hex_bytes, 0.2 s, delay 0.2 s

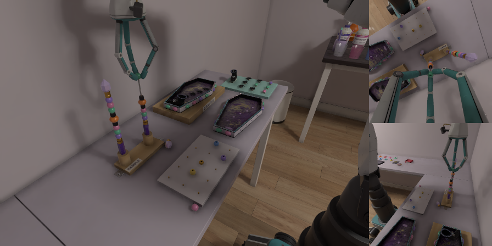R -137 228 567, 0 100 0, -100 0 2, 12, tips 0 -11 199, 10 6 199, -13 7 199. Camera 492, -2 57 82, 100 3 0

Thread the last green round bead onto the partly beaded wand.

7F67FA8DC800800800FFC800800800800800800800800800
